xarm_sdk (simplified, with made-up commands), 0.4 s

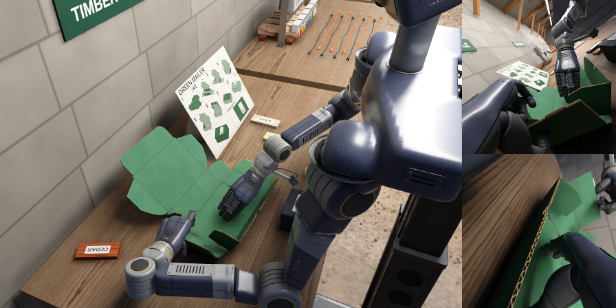R 393 -38 861, 44 -1 -90, 7 100 3, 96, tips 9 -14 122, 16 104 124, 4 103 125, -13 105 122, -28 103 103. L 436 178 945, 6 -59 -80, -8 80 -59, 27, tips 16 -18 107, 16 -76 107, 6 -44 74, -10 -40 66, -21 -39 60. Base. Camera 50 733 1767, 33 -70 -63, -91 -42 -1
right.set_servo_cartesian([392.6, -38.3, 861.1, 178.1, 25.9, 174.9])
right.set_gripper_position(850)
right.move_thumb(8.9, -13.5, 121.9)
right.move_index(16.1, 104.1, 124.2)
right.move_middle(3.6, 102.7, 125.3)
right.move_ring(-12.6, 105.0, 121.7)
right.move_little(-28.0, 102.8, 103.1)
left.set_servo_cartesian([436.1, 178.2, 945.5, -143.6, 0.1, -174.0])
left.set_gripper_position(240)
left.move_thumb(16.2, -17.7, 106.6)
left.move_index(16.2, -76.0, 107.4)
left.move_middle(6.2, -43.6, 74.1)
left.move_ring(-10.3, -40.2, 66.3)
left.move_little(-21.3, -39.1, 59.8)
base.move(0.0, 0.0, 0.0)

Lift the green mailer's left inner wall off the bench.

right.set_servo_cartesian([393.7, -42.9, 847.5, 179.9, 25.1, 175.7])
right.set_gripper_position(767)
right.move_thumb(14.9, -6.4, 125.0)
right.move_index(21.2, 101.5, 125.1)
right.move_middle(4.2, 102.8, 125.3)
right.move_ring(-12.5, 105.1, 121.7)
right.move_little(-28.1, 102.3, 104.0)
left.set_servo_cartesian([434.9, 122.2, 978.9, -148.6, 0.0, -172.8])
left.set_gripper_position(237)
left.move_thumb(16.2, -17.8, 106.0)
left.move_index(16.0, -76.1, 107.4)
left.move_middle(6.0, -43.7, 73.9)
left.move_ring(-10.4, -40.3, 66.7)
left.move_little(-20.6, -39.2, 59.2)
base.move(0.0, -0.2, 0.0)
